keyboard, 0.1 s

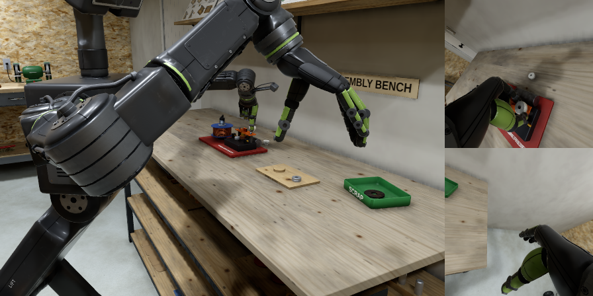R 147 142 564, 0 100 0, 99 0 -13, 96, tips 15 -12 123, 21 106 124, 4 106 125, -13 107 122, -28 104 102. L 116 326 1449, 0 100 0, -18 0 -98, 11, tips 16 -29 124, 15 -65 125, 7 -45 62, -10 -43 56, -22 -42 51. Base. Camera 435, 0 27 96, 100 1 0

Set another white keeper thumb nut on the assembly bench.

L> d15 f1 s10 e4 x11
